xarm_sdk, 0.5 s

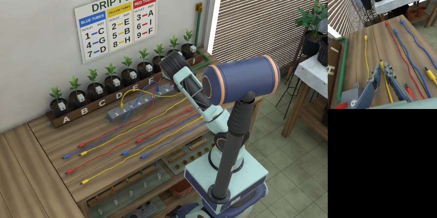R 527 -246 55, 1 -65 -76, -100 3 -3, 12. Base. Camera -536 780 1486, 54 -41 -73, -58 -82 4
arm.set_servo_cartesian([526.9, -246.2, 54.8, -177.5, -40.6, -93.3])
arm.set_gripper_position(76)
base.move(0.0, 0.0, 0.0)

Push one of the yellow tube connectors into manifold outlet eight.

arm.set_servo_cartesian([530.2, -235.6, 124.6, -171.7, -20.7, -104.5])
arm.set_gripper_position(0)
base.move(-0.1, 0.2, 0.0)
